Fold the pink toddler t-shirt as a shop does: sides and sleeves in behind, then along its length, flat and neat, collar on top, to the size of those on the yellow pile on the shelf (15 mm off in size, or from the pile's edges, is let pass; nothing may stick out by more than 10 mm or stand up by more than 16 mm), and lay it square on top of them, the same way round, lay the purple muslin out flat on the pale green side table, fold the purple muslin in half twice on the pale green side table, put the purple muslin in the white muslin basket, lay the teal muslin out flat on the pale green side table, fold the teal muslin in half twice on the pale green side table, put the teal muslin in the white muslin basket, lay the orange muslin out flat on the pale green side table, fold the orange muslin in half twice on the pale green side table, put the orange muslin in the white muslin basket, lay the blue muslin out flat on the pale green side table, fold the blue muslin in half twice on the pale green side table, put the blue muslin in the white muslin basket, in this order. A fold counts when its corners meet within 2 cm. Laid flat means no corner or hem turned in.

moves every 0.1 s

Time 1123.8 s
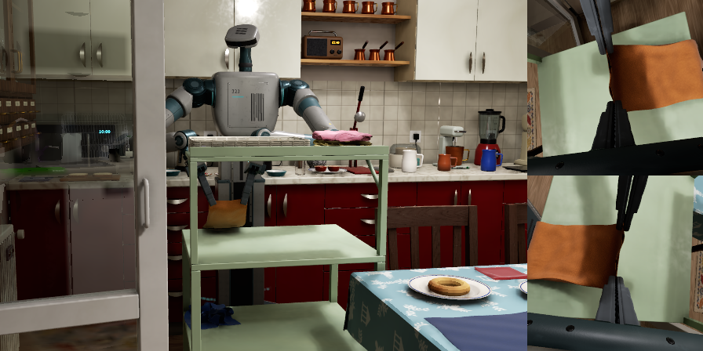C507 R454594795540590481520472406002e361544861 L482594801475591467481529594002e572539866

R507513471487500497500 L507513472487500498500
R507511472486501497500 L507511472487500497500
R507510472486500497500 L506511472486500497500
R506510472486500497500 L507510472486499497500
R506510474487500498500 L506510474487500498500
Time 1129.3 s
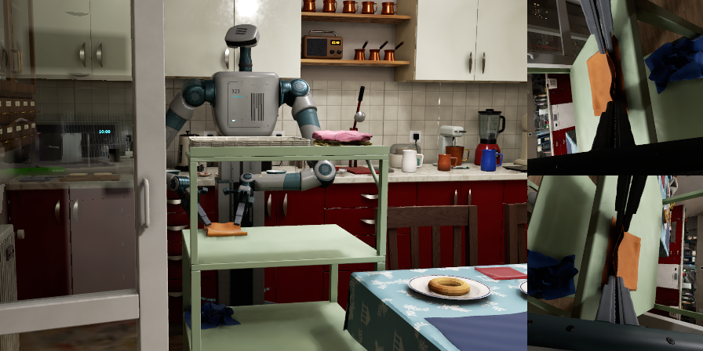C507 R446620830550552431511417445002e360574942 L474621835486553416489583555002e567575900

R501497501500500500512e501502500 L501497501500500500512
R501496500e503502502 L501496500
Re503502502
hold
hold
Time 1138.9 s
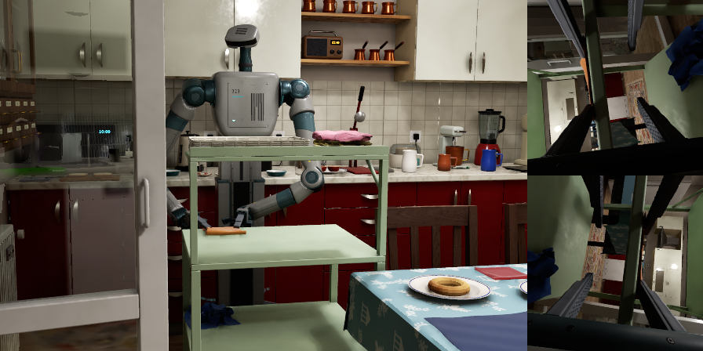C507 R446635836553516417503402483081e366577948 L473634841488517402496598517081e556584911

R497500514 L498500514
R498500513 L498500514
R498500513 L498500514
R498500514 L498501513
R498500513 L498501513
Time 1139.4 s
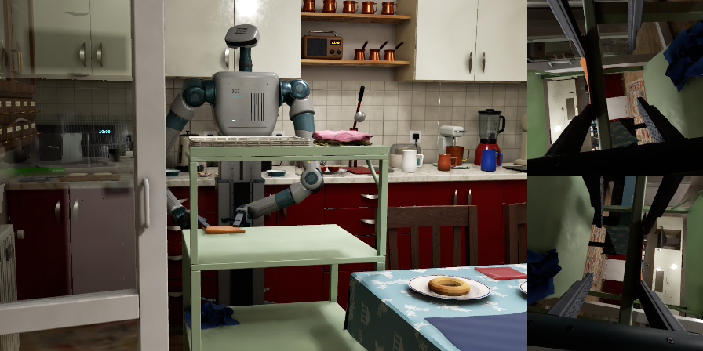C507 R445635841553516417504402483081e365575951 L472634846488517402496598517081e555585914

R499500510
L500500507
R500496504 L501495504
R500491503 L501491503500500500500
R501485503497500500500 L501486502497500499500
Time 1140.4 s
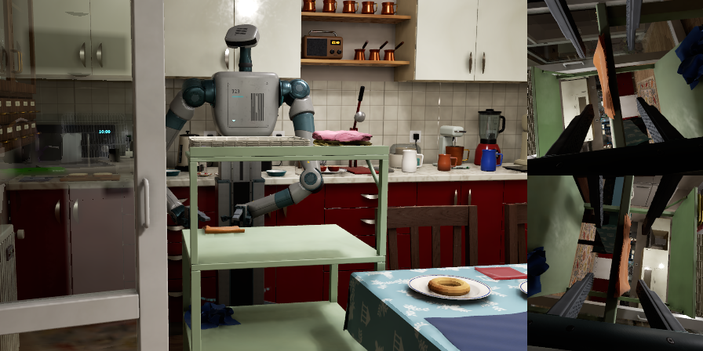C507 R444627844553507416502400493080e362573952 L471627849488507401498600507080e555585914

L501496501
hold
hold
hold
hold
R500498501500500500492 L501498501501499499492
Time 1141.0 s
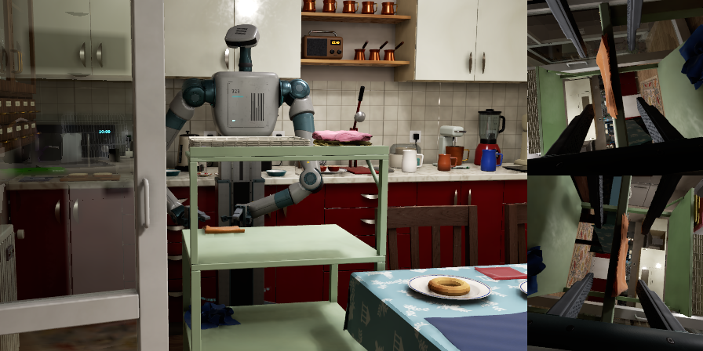C507 R444627844554506416501400494080e362573952 L471627849488505401498600505080e555585914

R499496502 L500497501
R499495502500499500492 L500496502
R499494502500499500492 L500495502501500500492
R500493502500500500492 L500494503
R500493502500500500492 L501493502500500500492
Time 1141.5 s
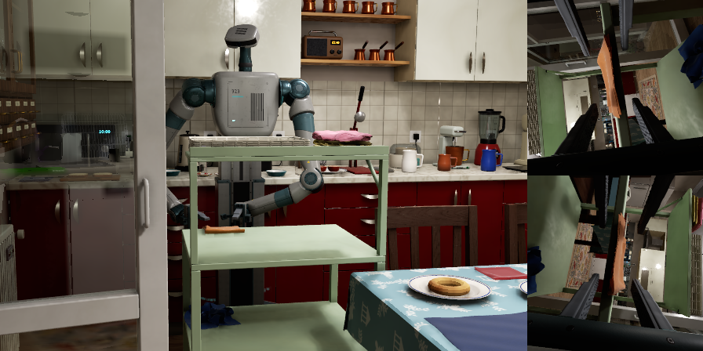C507 R444625844554506416501400494056e360572952 L471625849489507401499600507056e555585914

R501493502500500501492 L501493502500500500500
R501493502500500500492 L501493501500500500492
R501494502500500500492 L500493501
R501494501500500500492 L500494500500500500492
R501495500500500500492 L500495500
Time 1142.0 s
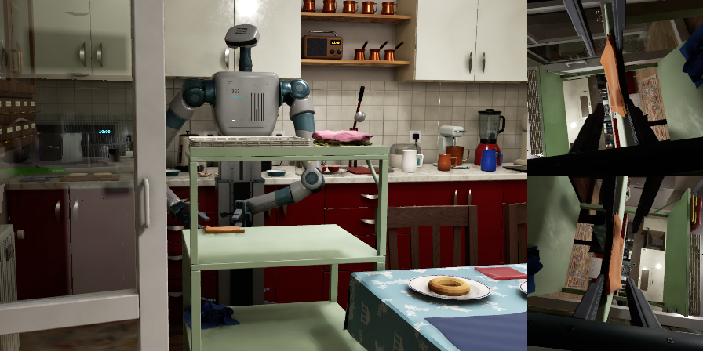C507 R444623845554506416501400493036e360571954 L471623849489507401499600507040e556585914

R501496499500500500494 L501496499500500500492
hold
hold
hold
hold
R500500501500500500492 L501501501499500500492
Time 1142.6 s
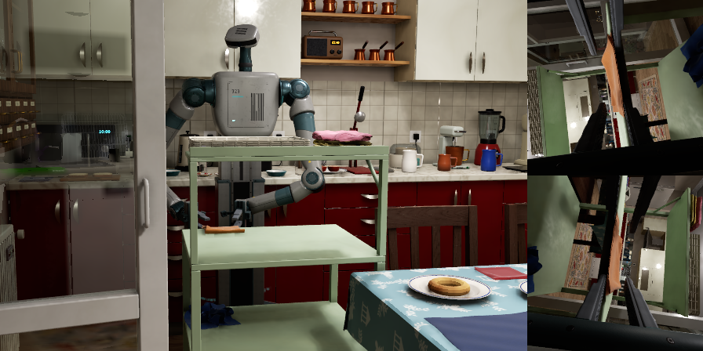C507 R444622844554506416501400493034e360571954 L471622849489507401499600507032e557585913

R500502501 L500502501
R500503501500500501492 L500503502499500501492
R501503500 L500503502
R501502501500500501492 L501502501500500501493
L501501501
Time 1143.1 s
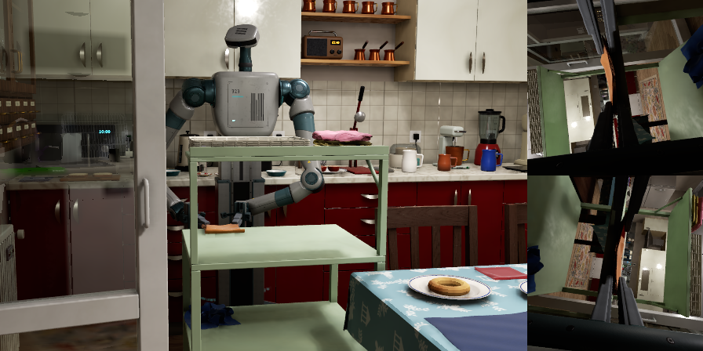C507 R444623844554507416502400493010e360572953 L471623849489506401498600506008e556585914

R501500501500500500496 L501500501500500500497
hold
R501499501500500500497 L501500501500500500497
hold
hold
hold
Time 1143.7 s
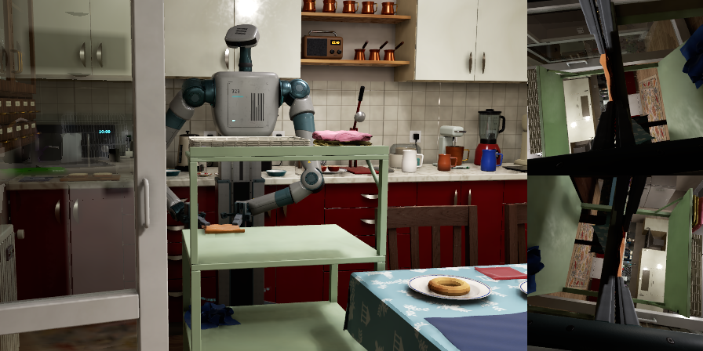C507 R444624844554507416502400493003e360572953 L471624849489506401498600507003e556585914

R500490502501500500500 L500489504502500500500
R500480502503500500500 L499479505504501500500
R501470494506500501500 L501469497507501501500e515492488
R503466485508500501500 L503465487508500502500e516489481
R505463477509500502500 L505463478509500502500e516486476
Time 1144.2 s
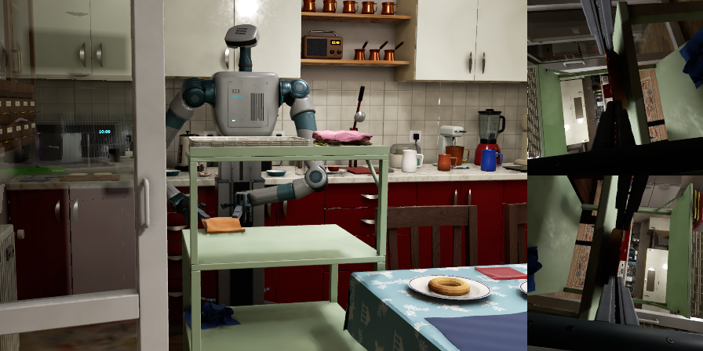C507 R444615841554513417503401486003e360570958 L472615847489514402497599515003e560583911

R506462474510500502500 L505463474510500503500e515485476
R506462474510500502500 L505462473510500503500e514484475
R505462474510500502500 L505463473510500503500
R504462475510500502500 L505462473510500502500
R504462474510501503500 L504462473510500502500
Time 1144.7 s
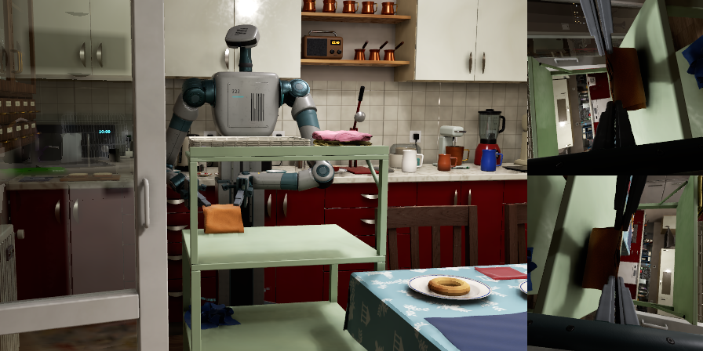C507 R446600830554526420505404472003e377579964 L474600836488528405494596529003e566577901

R503461472510501503500 L504460472509500502500e506479472
R503460471509501502500 L504458470508500502500e505477470
R503458470508501502500 L504457469507500502500e504476468
R503457470507500502500 L503456469507500501500e502476468
R504456469507500502500 L503456470507500501500e501475469
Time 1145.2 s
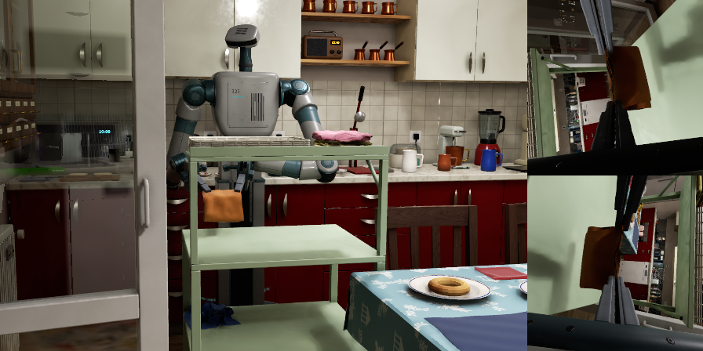C507 R448584818552537423508408461003e390588949 L475584823487538409492592540003e567568890

R504456470507500502500 L503456470507500501500e500473469
R504456469507500501500 L504456470507500502500e500472470
R504456470507500501500 L504456469507500502500e500470470
R503456469507500502500 L504455469507500502500
R503456470507500502500 L504455469506500502500
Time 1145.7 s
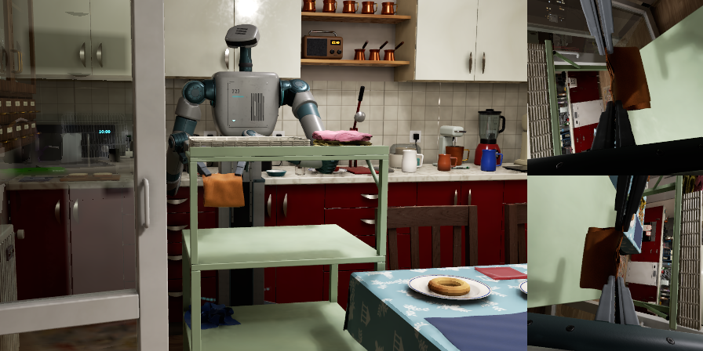C507 R449566805551546427510413452003e392590920 L476567810486547413490587549003e567557877

R503456469507500502500 L504456470506500501500
R504456471507500501500 L504456471506500501500
R503452477505500501500 L502453477505500501500
R501449485 L501449484
R499447491e500473442 L500446491
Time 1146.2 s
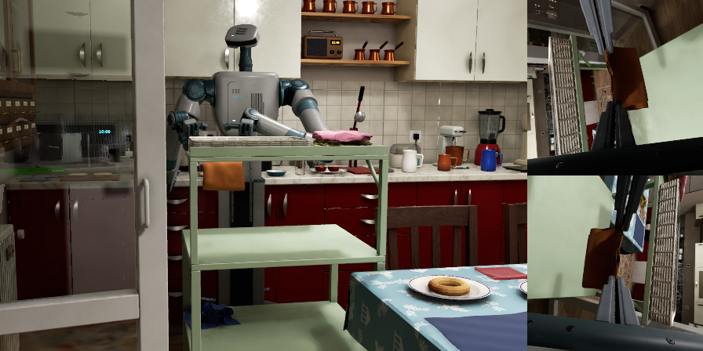C507 R450548795550552431511417446003e392582889 L477548800486553416489583555003e565544867

R499446494501499500500e502472444 L499445494e492466477
R499446494e497468445 L499446494
R500445493e482459447 L499446493
R499446493e469451451 L499446493501500500500
R499446493e468447454 L499446493
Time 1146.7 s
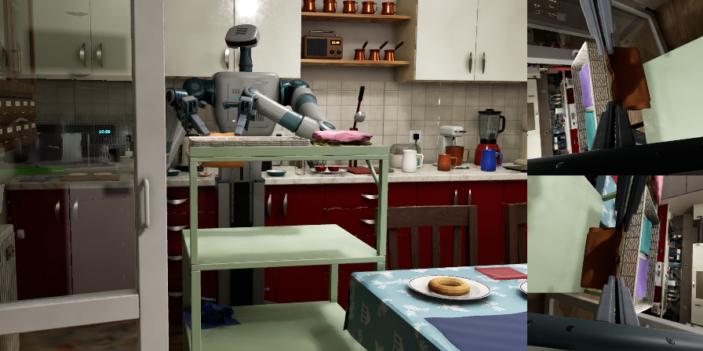C507 R449527791550553431511417445003e388568868 L476527797486554417489583555003e561531858

R498446494500500500500e468444458 L499446494
R499445494e468441461 L499446494
R499445494501500500500e470439464 L500446494
R500447493e474440468 L499446492
R501452484499499500500e481448474 L501451483499500500500
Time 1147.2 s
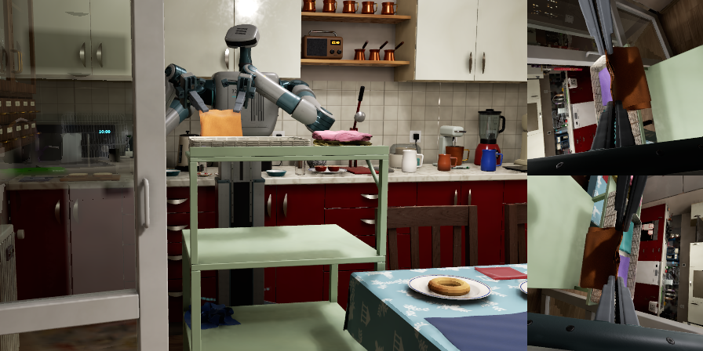C507 R448506788550553432511418444003e375544852 L476506793486554417489582556003e557516852

R502457474497499499500e492460479 L503457473497500500500
R504462465495500499500 L504462465495500500500
R505464461495500498500 L505464461494500500500
R506464460494500499500 L505465460494500499500
R505466460494500499500 L505466460494500499500
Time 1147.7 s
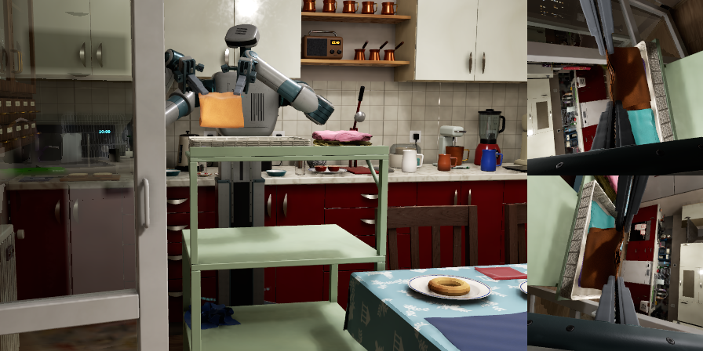C507 R450491773551549430511415449003e375530843 L477491778486550414490585551003e556504849

R506476456495500499500e518487485 L506477456
R507490451496500499500e521494487 L508489451496500500500
R510500446497500499500 L510500446497500500500
R510505443497501499500 L512505443497500500500
R511506442497501499500 L512506442497500500500
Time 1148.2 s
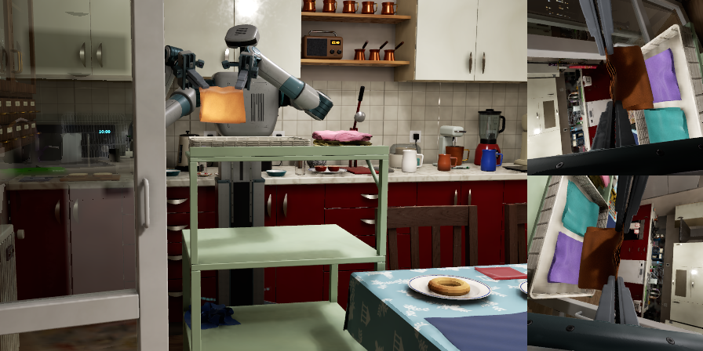C507 R452488752552545428510413452003e382526838 L479488757487547412490587548003e554500848

R510505446497501500500 L511506446497500500500
R507503462e519496492 L508503462
R504501480
hold
hold
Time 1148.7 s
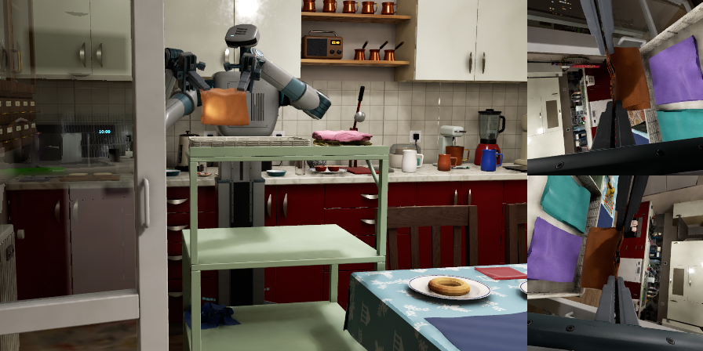C507 R454489739552544427510412454003e388524835 L482489745487545411491588546003e552499848

hold
hold
L501500501
hold
L501500502
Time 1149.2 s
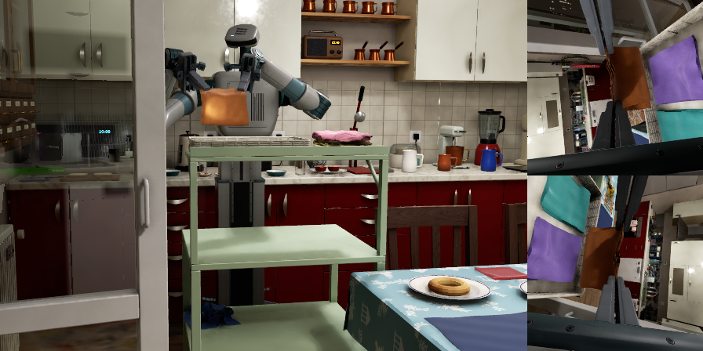C507 R454489739552544426510412454003e388524835 L482489745487545411490588546003e552499848

hold
hold
hold
hold
R503504495 L503504495
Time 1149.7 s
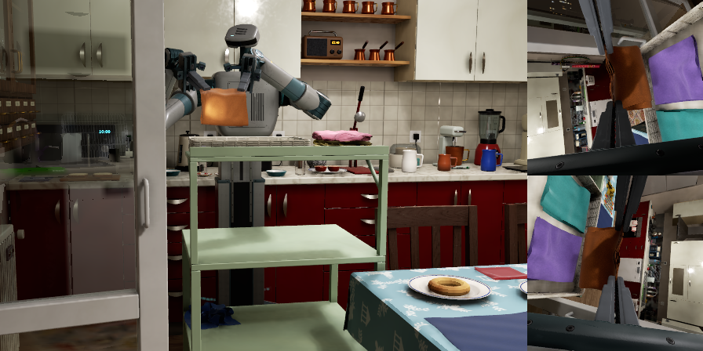C507 R454489739552544426510412454003e388524835 L482490745487545411490588546003e552499848

R504510489 L504509489
R506515484 L505514484
R506517482 L506516482
R506516481 L506516482
R506516482 L506516482
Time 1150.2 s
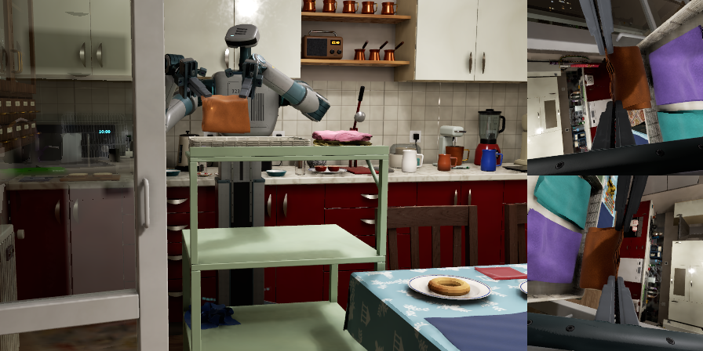C507 R456496732552544427510412454003e390525834 L483496738487545412490588546003e551501848

R506516482 L506515483
R506516482 L506516482
R506516482 L506516482
R505516483 L506516483
R504517490501500500500e511504498 L504516490501501500500
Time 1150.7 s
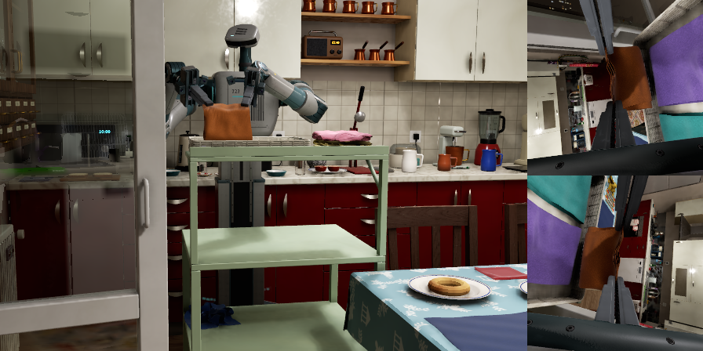C507 R458503724552544427510412454003e394526834 L485503730487545412491588546003e549503848

R502517497503500500500 L502516498503501501500
R501517504505500501500 L501516505505500501500
R500516507506501501500 L501516507506500502500
R499517510506500501500 L500517510506500501500
R499517512506500501500 L499518512506500501500
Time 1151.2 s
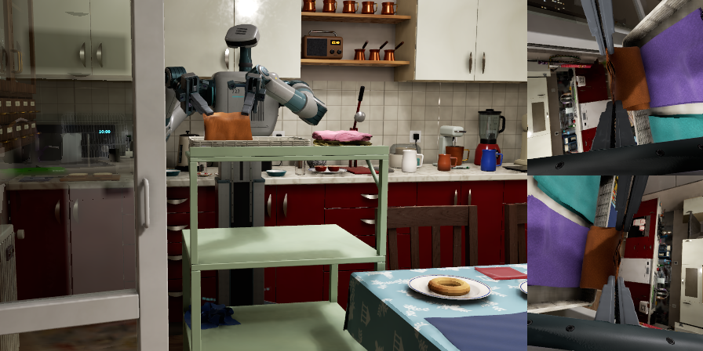C507 R458510725551549430510415448003e395528834 L485510731486550415490585552003e548505848

R498518513506500501500 L498519514506500501500
R499518514505500502500 L498518515505500501500
R499518515505500502500 L499518515505500501500
R499517515505500501500 L499517515505500501500
R498516516506500501500 L498517516506500501500
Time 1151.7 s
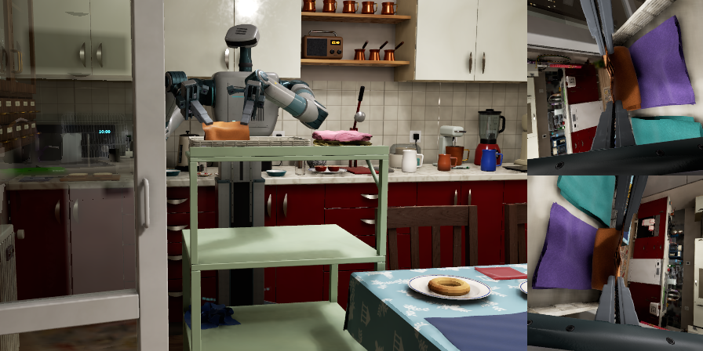C507 R457518730550555433511419442003e392531836 L484518736485556419488581558003e550509849

R497515517505499501500e498508504 L497516517506500501500
R497515518505500501500 L497515518506500501500
R497515518505500501500 L497514518505500501500
R498514518505500501500 L497514518505500501500
R498514519506500502500 L498514519505500501500
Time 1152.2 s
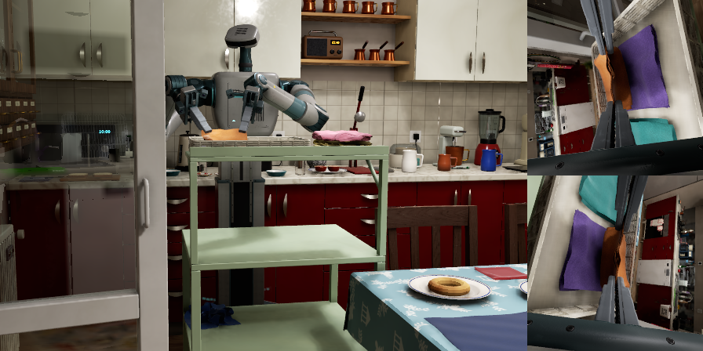C507 R456524737550560437512424437003e390534839 L483524742484562423487576564003e550512850

R498514520505500501500 L497514520505500501500
R497514522504500501500 L497514522504500501500
R496514523504499501500 L497514523504500501500
R496513522 L497513523503500501500
R498508517 L498509517
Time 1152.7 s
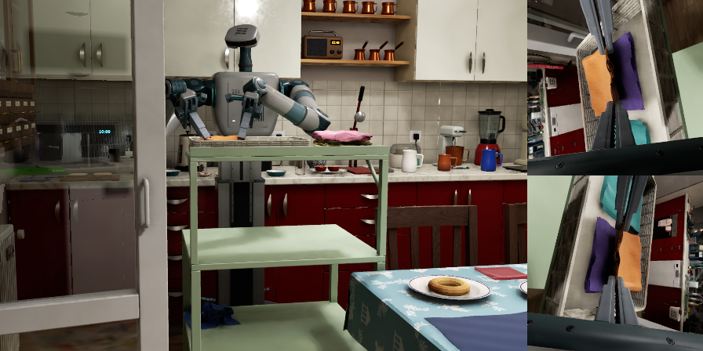C507 R454530745549564441514427433003e386538842 L481530751484565426486573567003e552517851

hold
R501500504501500500500
hold
R501499501
hold
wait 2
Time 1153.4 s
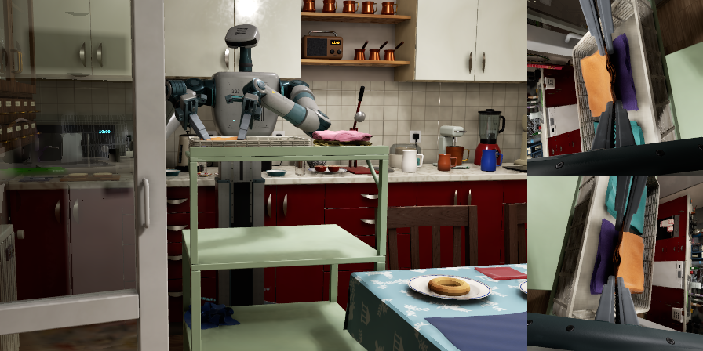C507 R454531746549565442514428432003e385539843 L481531752483566427486572568003e553519852

R501498502 L501497502
L501497502
hold
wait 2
R500499505 L500500504
R500500507 L500502506
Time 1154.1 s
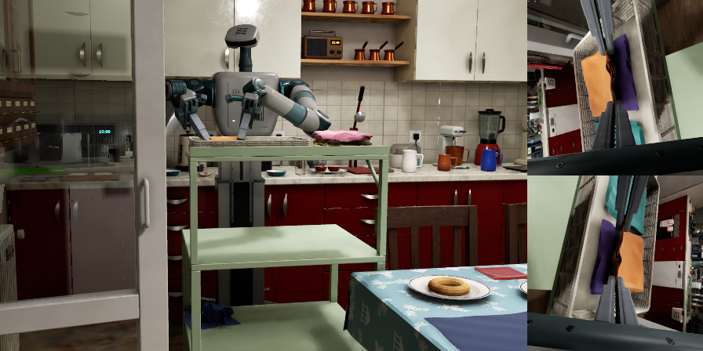C507 R454531746549565442514428432003e385539843 L481531752483566427486572568003e553518852

L500502507
hold
hold
hold
L501499501
hold
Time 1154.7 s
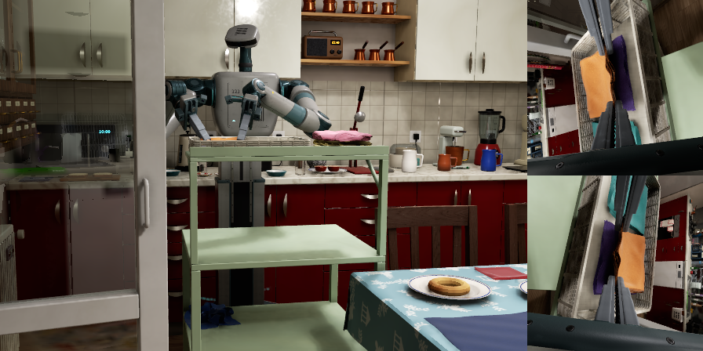C507 R454531748549565442514428432003e384539844 L481532753483566427486572568003e553519852

R501498501499500500512 L501498501500500500512
R501497500 L501496500
R501496500
Re506500498 L501496500
hold
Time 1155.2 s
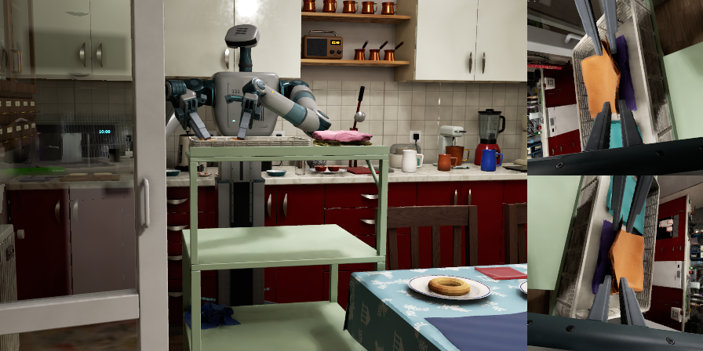C507 R454531747549564441514428432015e384539844 L481531753484566427486572568015e553519852

hold
L501499502
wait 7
L501499501
hold
hold
hold
R499495506501500501500 L501495507
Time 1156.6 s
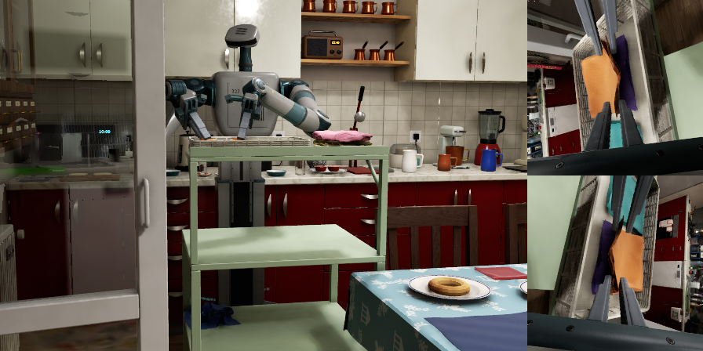C507 R454531747549564441514428432015e385540844 L481531753484566427486572568015e553519852

R497492511502501501500 L501491512501500501500
R495488515 L500488517
R494487516502500501500 L500486518502500501500
R494484516502500501500 L500484518
R495482515503500501500 L501482516503500500500
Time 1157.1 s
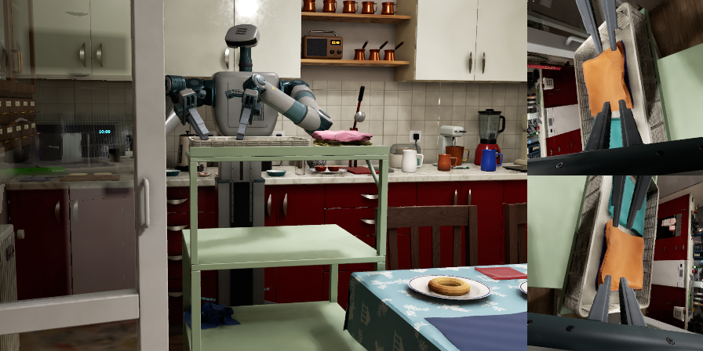C507 R452527752548566442514429431015e382538844 L481527758483567428486571569015e554518852

R495480514503500500500 L501480515503500500500
R495478514503500500500 L502479515503500501500
R495479514503500501500 L501478515503500501500
R496478514504500501500e502487492 L502478515503500501500
R496477511505500501500 L502478513505500501500
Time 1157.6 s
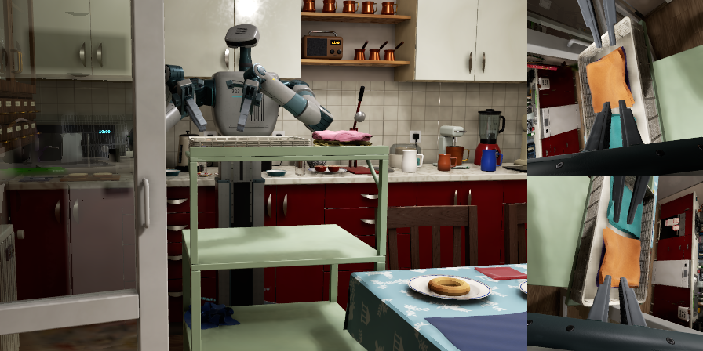C507 R449519757547569445514432428015e381533842 L481519763482570431485568572015e555513851

R497477508507500501500 L503477509507500501500
R497475505508500502500 L503476507509500502500
R498477505509499502500e504468485 L503477506509500502500
R498483504e501475489 L502482505
R499490503504500501500
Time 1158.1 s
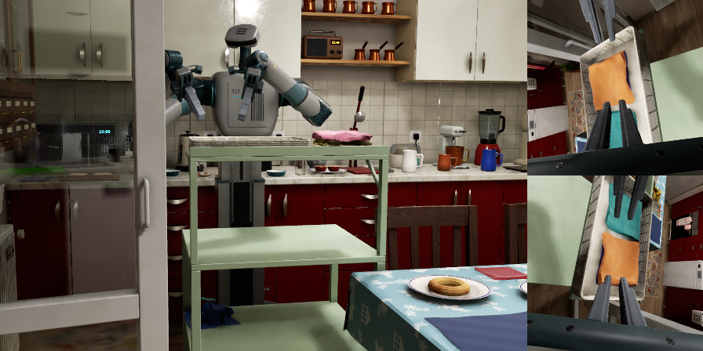C507 R448511759546575453516441421015e382522836 L482511766481576438484560579015e553505849

L501495503501500500500
R501497502 L501498502
hold
hold
hold
